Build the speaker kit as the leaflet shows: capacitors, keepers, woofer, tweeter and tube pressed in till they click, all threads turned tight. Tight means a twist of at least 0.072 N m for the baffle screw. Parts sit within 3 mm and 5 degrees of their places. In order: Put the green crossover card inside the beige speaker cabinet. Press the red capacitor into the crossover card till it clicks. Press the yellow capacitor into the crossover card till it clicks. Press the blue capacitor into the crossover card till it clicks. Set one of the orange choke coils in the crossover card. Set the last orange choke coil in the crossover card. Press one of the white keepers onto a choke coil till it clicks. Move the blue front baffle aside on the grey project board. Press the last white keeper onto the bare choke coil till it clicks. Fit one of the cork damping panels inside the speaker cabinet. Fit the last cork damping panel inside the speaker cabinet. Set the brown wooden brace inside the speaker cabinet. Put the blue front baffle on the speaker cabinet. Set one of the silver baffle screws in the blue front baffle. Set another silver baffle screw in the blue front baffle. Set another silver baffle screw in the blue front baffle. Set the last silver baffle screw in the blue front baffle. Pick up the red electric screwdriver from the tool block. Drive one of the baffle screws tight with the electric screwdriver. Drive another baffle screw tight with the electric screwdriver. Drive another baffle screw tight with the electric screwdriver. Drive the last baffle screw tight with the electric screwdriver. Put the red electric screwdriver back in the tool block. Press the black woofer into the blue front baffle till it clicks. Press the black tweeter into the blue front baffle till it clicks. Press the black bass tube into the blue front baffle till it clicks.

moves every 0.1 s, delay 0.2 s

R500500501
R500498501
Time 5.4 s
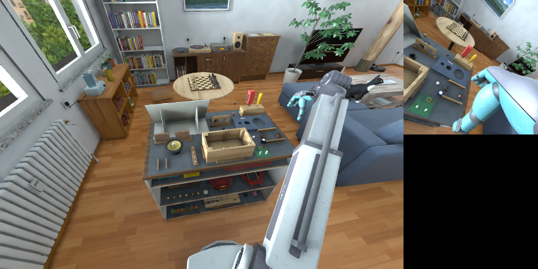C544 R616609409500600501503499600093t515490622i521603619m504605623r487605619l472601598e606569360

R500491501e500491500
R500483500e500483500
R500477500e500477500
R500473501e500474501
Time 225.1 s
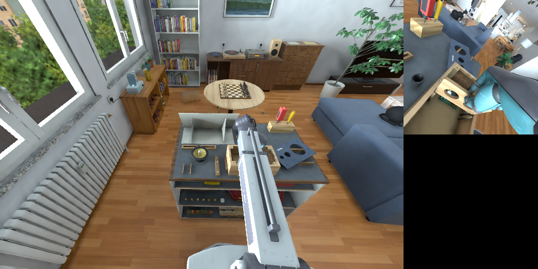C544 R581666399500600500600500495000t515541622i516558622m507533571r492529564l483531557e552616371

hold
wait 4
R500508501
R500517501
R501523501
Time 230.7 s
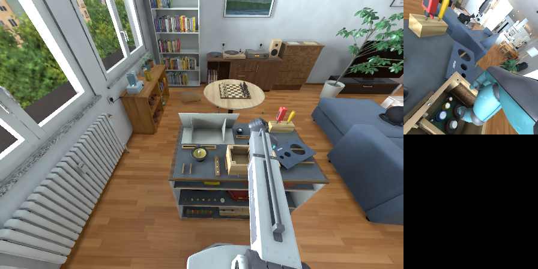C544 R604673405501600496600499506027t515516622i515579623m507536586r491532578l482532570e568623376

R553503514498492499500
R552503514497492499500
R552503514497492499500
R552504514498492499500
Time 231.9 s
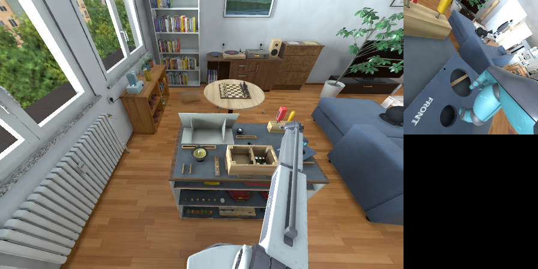C544 R660689418505599486594500535027t515516622i515579623m507536586r491532578l482532570e620635390

R500501500
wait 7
R499499501
hold
hold
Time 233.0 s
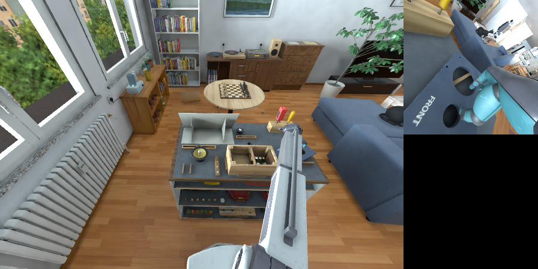C544 R660692418505599486593500535027t515516622i515579623m507536586r491532578l482532570e620639390

hold
R499505500500497500500
R498511500500494500500
R498515500501494500500
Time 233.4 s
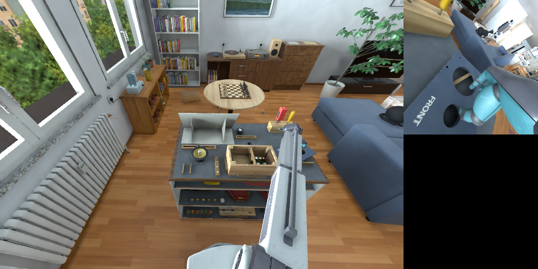C544 R660692419505599486593500536027t515516622i515579623m507536586r491532578l482532570e620639390

R499517501501495500500
R500517500500497500500
R500515500
R500508500
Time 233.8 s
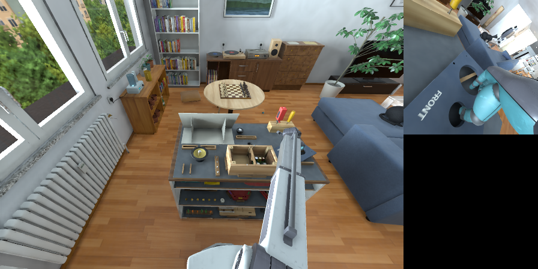C544 R659698419506599487590500543027t515516622i515579623m507536586r491532578l482532570e620644388

hold
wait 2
Rt500504500
Rt500505500i500499500
hold
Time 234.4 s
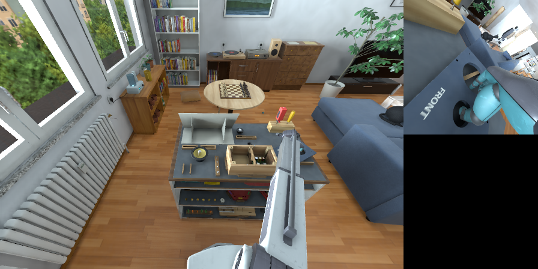C544 R659701418506599487590500544027t515516622i515579623m507536586r491532578l482532570e620647387

hold
Ri500499500
Rt500501500
Rt500502500
Rt500503500
Rt500504500
hold
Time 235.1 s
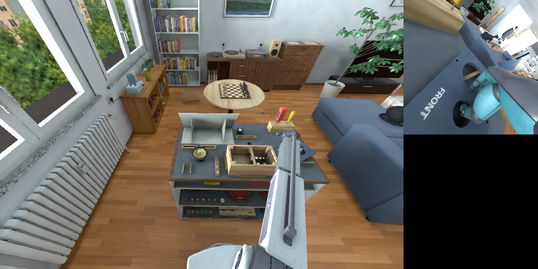C544 R659701418506599487590500544021t515522622i515578623m507536586r491532578l482532570e620647387

Rt500503500i500504500
Rt500503500
Rt500503500i500504500
Rt500503500i500504500
Rt500503500
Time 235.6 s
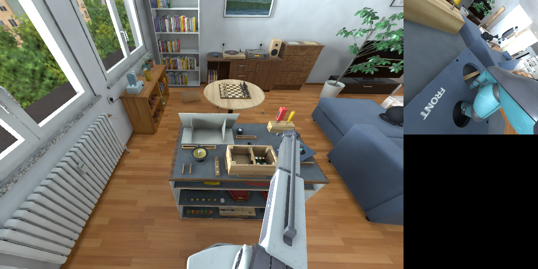C544 R659701418506599487590500544017t515526622i515581623m507536586r491532578l482532570e620647387

Rt500501500
Rt500505498i500494500m500500499r500499499l501500500
Rt501514495i501484500m500498496r500499496l501499497
Rt502523491i502475498m500498496l501499496
Rt502522491i502477497m500498496r500499496l502499496
Rt503526490i503474494m500498496r500499496l502500496
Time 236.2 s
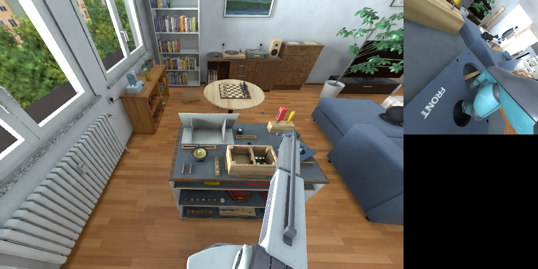C544 R659701418506599487590500544011t516531621i516577623m507536585r491531578l482532569e620647387

Ri503474494m500499496r500499496l502500496
Rt503527489m500499496r500499496l501499496
Rm500499496r500499496l500499496
Ri502473494m500499496r500499496
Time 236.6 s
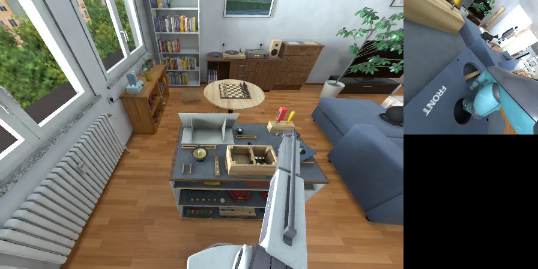C544 R659701418506599487590500544004t516534621i516574623m507533580r492530573l484531564e620647387

Rt503525489m500499496r500499496l500500498
Rm500499496r500499496l501501498
R500493501
R500481501m500500497r500500496l500501498
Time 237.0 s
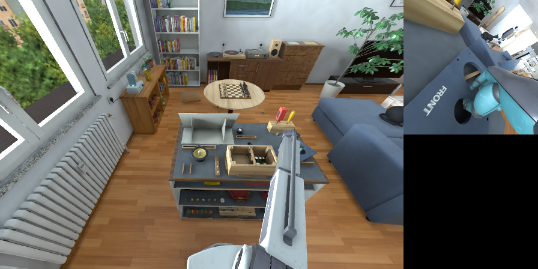C544 R659701418506599487590500544004t515535621i515574623m507532574r492529568l483530559e620647387

R500467501
R500455500
R498449500500498499500
R496448500500496500500
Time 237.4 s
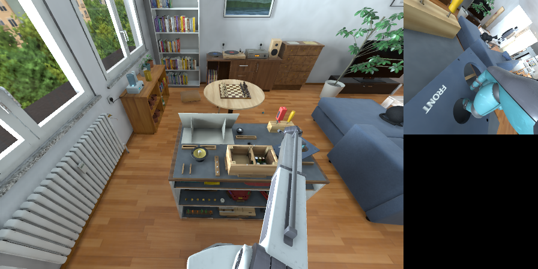C544 R659692418506599487590500544004t516535621i515575623m507532571r492528565l483531556e620641387

R491460500500492500500
R486481498500486500500
R482497498500482500500
R481502498500481500500
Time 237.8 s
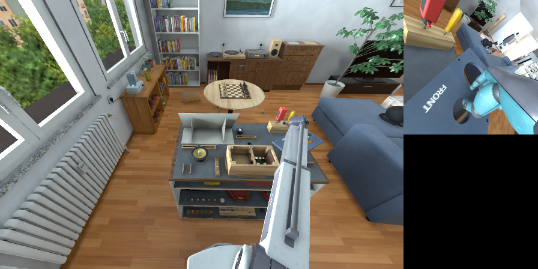C544 R656673418508599488585499552003t516535621i515575623m507532571r492528565l483531556e619624385

R480502498500481500500
R480502497500481501500t502526488m500501499r500501498
R481502497500481501500
R481502497500481501500
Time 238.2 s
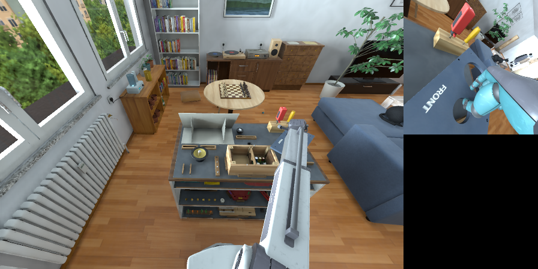C544 R648674417511599490567500574004t516535621i515575623m507532571r492528565l483531556e614623378

R481501498500481501500
R481500498500481501500
R481500498501481501500
R481499497501481501500
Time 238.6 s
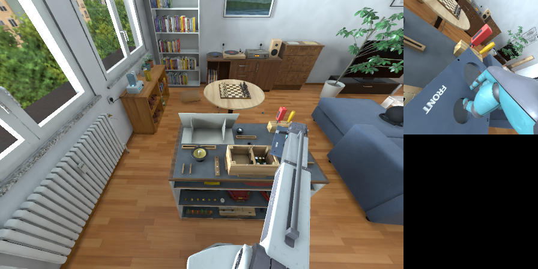C544 R640675416513599493544500590004t516535621i515575623m507533570r492529564l483531556e612624372

R481499497500481501500
R480499498500481501500
R481499498500481501500
R481498498500481501500
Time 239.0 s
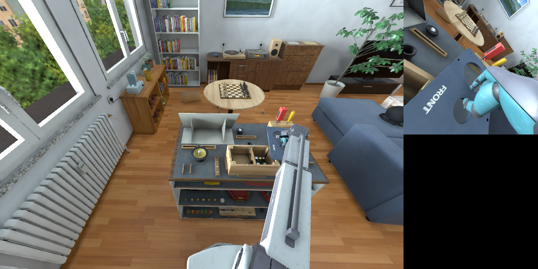C544 R632675415514599498517500599004t515535621i515575623m507533570r492529564l483531556e611624367

R481498498500481501500
R481498498500481501500
R481498498500481501500
R481498498500481501500
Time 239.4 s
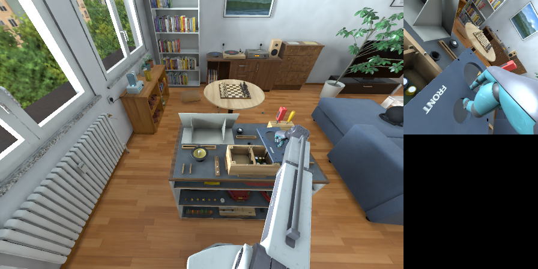C544 R624675414514599502489500599004t515535621i515575623m507533570r492529564l483531556e611624364

R481498498500481501500
R481498498499481501500
R481499498499481501500
R481499498500481501500
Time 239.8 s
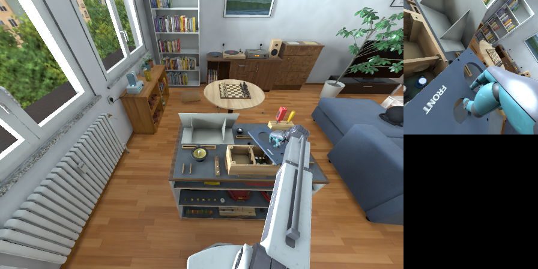C544 R616674413513599506462500592004t515535621i515575623m507533570r492529564l483531556e610624364

R481498498500481501500
R481498498500481501500t501526488
R481498498499481501500
R481499497499481501500
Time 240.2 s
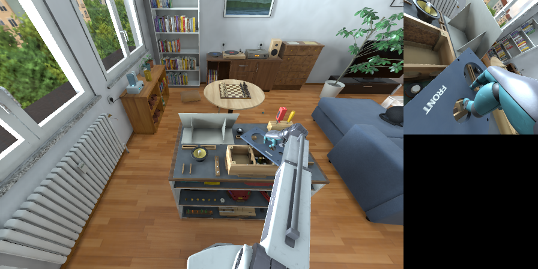C544 R607674412511599509437500578004t515535621i515575623m507533570r492529564l483531556e610623366

R482498498500481501500
R482498498500481501500
R482498498499481501500
R481499498499481500500
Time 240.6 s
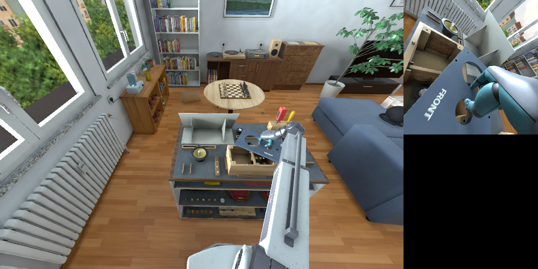C544 R599674411508599512418500557004t513535621i515575623m507533570r492529564l483531556e608623370

R482499498500481500500t505526488i504472493
R482498498500481501500
R482498498499482501500
R483498498499483501500
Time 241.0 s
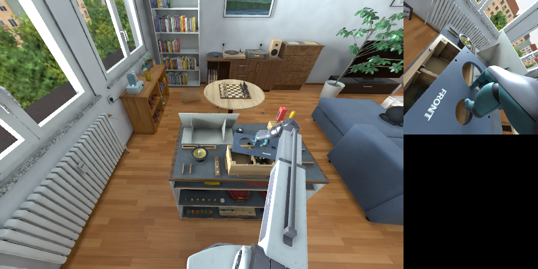C544 R591674410505599514405500531004t513535621i516575623m507533570r492529564l483531556e606623375

R486498498500485501500
R489498499500488501500
R493499500499493500500t506526488i502473494
hold
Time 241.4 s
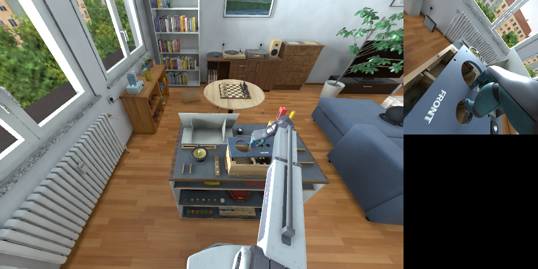C544 R584673409501599514400499507004t513535621i517575623m507533570r492529564l483531556e602623380

hold
R500499500500500501500
hold
hold
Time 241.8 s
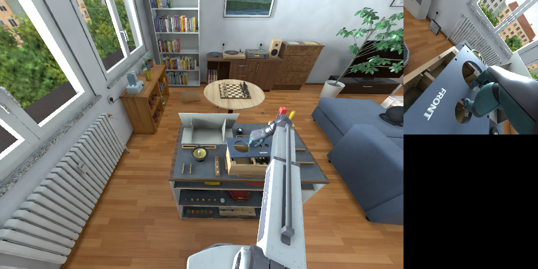C544 R583673409500599513400500503004t515535621i517575623m507533570r492529564l483531556e601623382

hold
Rt505526487
hold
hold
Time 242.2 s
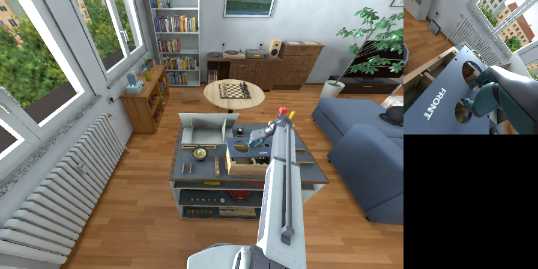C544 R583673409500599513400499503004t515535621i517575623m507533570r492529564l483531556e601623382

R502498492500502499500
R503498483500503499500
R504498479500504499500
R504499479500505499500
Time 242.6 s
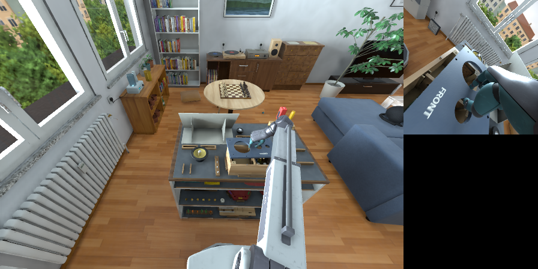C544 R583673407501599513400500505003t515536621i517575623m507533570r492529564l483531556e601623381

R503504484t505526487i501471493
R501508491499502500500
R501505497
hold
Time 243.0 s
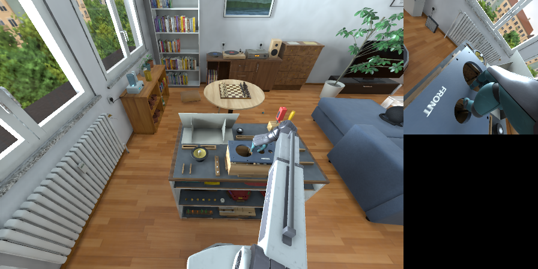C544 R585674399502599513401501510003t516536621i515575623m507533570r492529564l483531556e601623371

hold
hold
hold
hold
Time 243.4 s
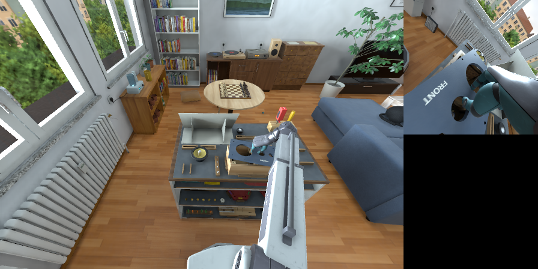C544 R585675399502599513401501511003t519536621i514575623m507533570r492529564l483531556e601624370

Rt500526487
hold
hold
R500500501501498500500
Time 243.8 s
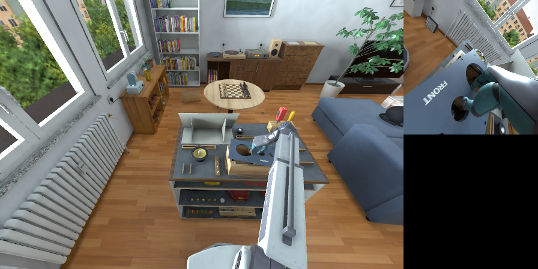C544 R585675399503599513401501511003t518536621i514575623m507533570r492529564l483531556e601624370

R500500501501496499500
R500499501500495499500
R500499500500495499500
R500500500500495500500t500526487i505472494
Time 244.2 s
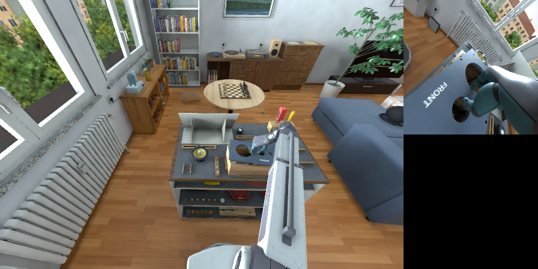C544 R585676399503599514400502507003t517536621i514575623m507533570r492529564l483531556e601624371

R500500501500496500500
R500499501500496499500
R500499500500495499500
R500499501500495500500
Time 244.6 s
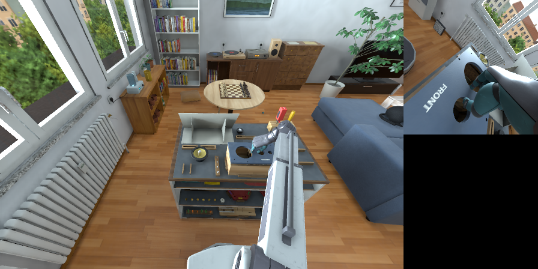C544 R585676399503599514400503501003t515536621i516576623m507533570r492529564l483531556e601624373

R500499501500495500500
R500500501500496499500
R500500500500496499500
R500499500t506525488i501472494
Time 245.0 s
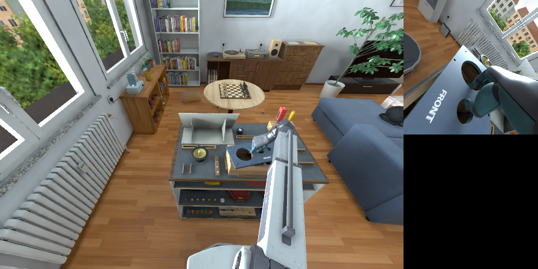C544 R585676399503599514400504493003t513536621i517576623m507533570r492529564l483531556e601624374

hold
hold
Rt506525487i503470493
hold
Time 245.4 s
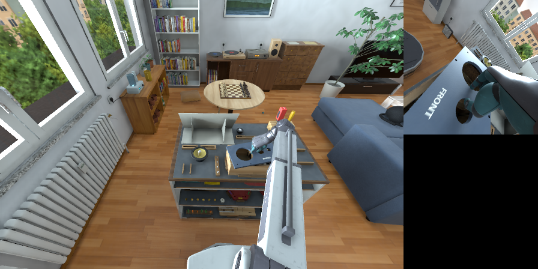C544 R585676399503599515401504490003t514536621i515576623m507533570r492529564l483531556e600624375

hold
hold
Ri504471494
hold
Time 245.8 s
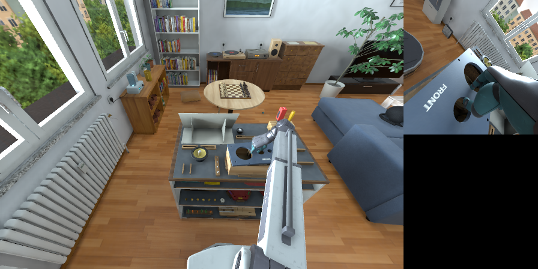C544 R585676399503599515401504490003t516536621i515576623m507533570r492529564l483531556e600624375

hold
hold
R500499500500502501500
R500500500500503501500
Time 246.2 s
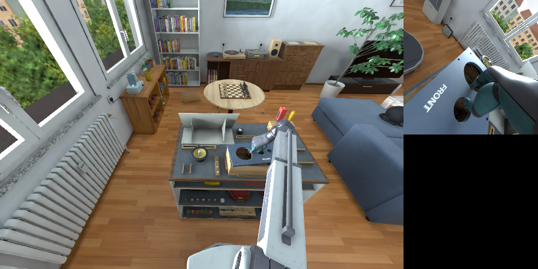C544 R585676399503599515401504490003t516536621i516576623m507533570r492529564l483531556e600624375

R501500500499503501500
R501499500499502501500
R500499500500502501500
R500500500500503501500t502525488
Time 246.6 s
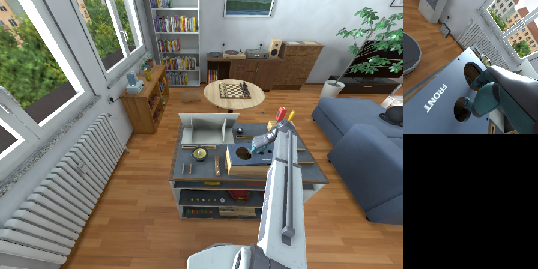C544 R585676399502599514400503494003t516536621i516576623m507533570r492529564l483531556e601625375

R500500500499503501500
R500500500499502501500
R500501500500502501500
R501502500
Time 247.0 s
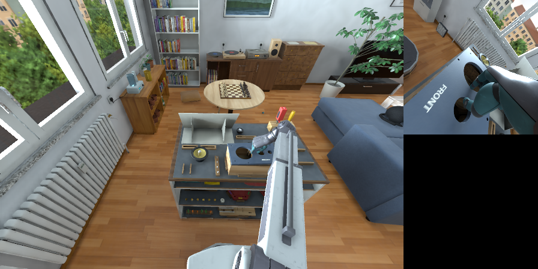C544 R585677399502599513400502498003t516536621i516576623m507533570r492529564l483531556e601625374

R501503500
R500504500
R500506501
R500499501
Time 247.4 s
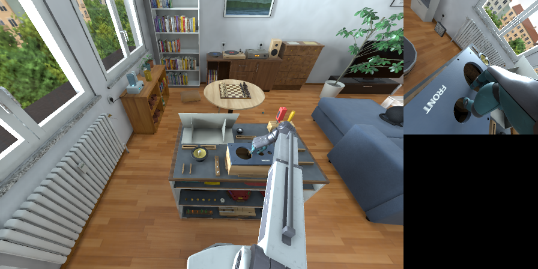C544 R585678399501599513400501499003t516536621i516576623m507533570r492529564l483531556e602626373

hold
hold
hold
hold
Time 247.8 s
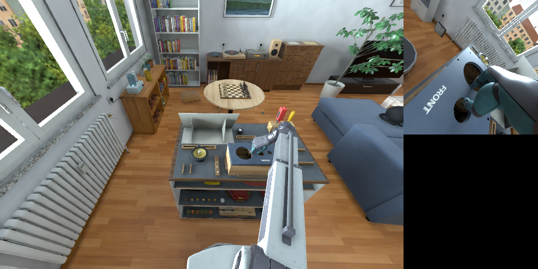C544 R585678399501599513400501499003t516536621i516576623m507533570r492529564l483531556e602626373

hold
R500497501
R500495501
hold
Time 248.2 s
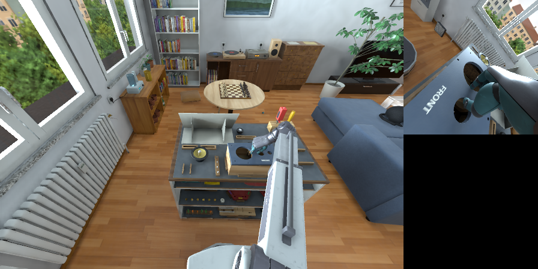C544 R585678399501599513400501499003t516536621i516576623m507533570r492529564l483531556e602626374

R500497500
hold
hold
hold
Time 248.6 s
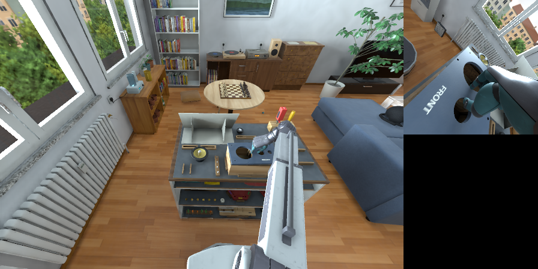C544 R585676399501599513400501499003t516536621i516576623m507533570r492529564l483531556e601625374

hold
hold
R500499500499502500500
R500499500500503500500
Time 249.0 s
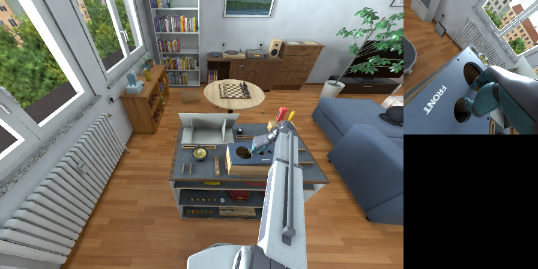C544 R585676399501599513400501499003t516536621i516576623m507533570r492529564l483531556e601625373

R500498500500503500500
R500498500500503500500
hold
hold
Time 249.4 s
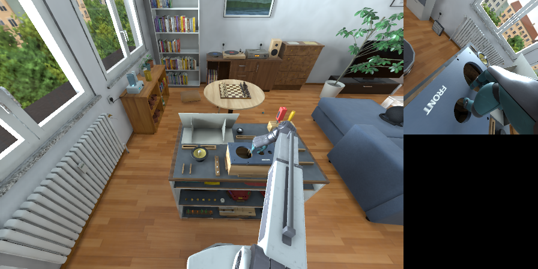C544 R585676399502599513400501503003t515536621i516576623m507533570r492529564l483531556e601625373

hold
hold
hold
R500500500
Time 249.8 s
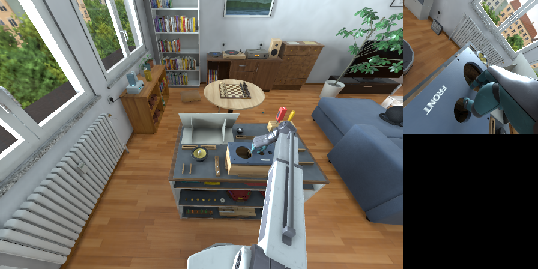C544 R585676399502599513400501504003t515536621i516576623m507533570r492529564l483531556e601625372

R500502500501500500500
R500504500
R500505500
R500504500
